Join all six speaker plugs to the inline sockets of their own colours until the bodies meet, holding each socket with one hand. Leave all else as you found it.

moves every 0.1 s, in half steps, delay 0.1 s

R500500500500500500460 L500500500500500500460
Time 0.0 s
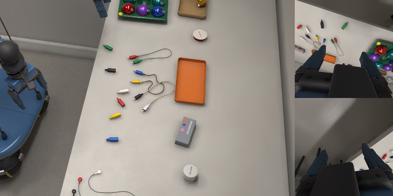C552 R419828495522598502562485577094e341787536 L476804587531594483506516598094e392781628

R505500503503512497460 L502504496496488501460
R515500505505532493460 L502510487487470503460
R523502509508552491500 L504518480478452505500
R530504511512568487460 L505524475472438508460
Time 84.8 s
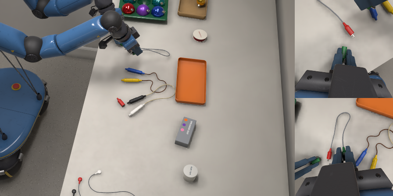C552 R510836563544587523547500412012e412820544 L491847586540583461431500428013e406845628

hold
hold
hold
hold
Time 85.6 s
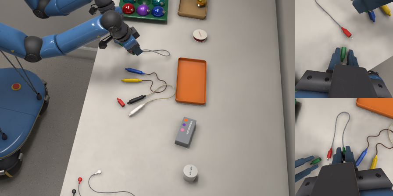C552 R510836563544587523547500412012e412820544 L492843585541583462431501428022e408843627

L520492504522500479500
L524498503523500478500
L522500505522500479500
L513508502
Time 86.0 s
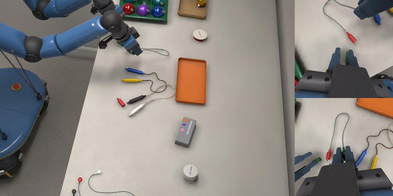C552 R510836563544587523547500412012e412820544 L496842586552581474432521430022e407843625

L500514500
L495508497497500503500
L491504492492500506500
L489506491489500512500
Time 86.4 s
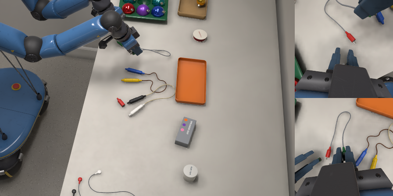C552 R510836563544587523547500412012e412820544 L496843586554580474432523430021e406844625

L488508489486500514500
R500500500 L489510491486500514500
L489508491486500514500
L489510491487500516500
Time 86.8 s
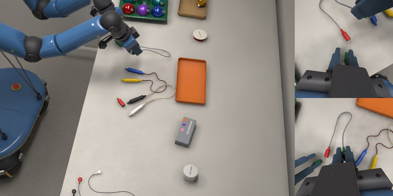C552 R510836563544586523547500412012e412820544 L494844583547582467431510428022e407843625

L491506492489500515500
L493494495
L490482501
L476472512
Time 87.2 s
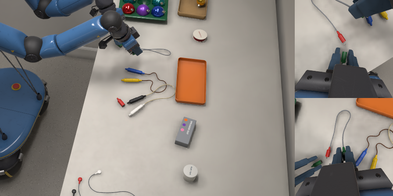C552 R510836563544587523547500412012e412820544 L492844582540583462431500428022e408843626

L467472520
L479484515
L494496505
hold
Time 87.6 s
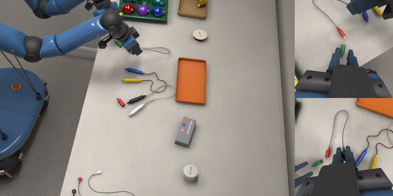C552 R510835563544586523547500412012e412820544 L488839585540583462431500428022e407843627

hold
hold
hold
hold
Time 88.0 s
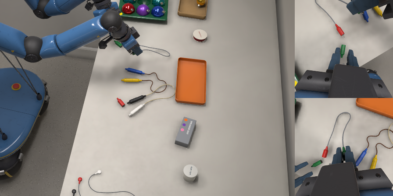C552 R510836563544587523547500412012e412820544 L488839585540583462431500428022e407843627

hold
hold
hold
L503518497499500498510
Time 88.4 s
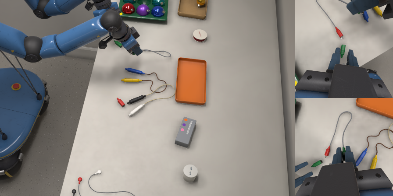C552 R510836563544587523547500412012e412820544 L488839585540583462431500428022e407843627

L508538494
L508540494
L508530494
L503516497
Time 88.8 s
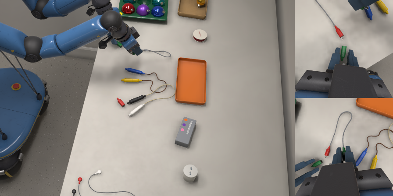C552 R510836563544587523547500412012e412820544 L489847584541583461431500428032e404845628

L500504500
hold
hold
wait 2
R500498500507506502500 L500500500500500500468
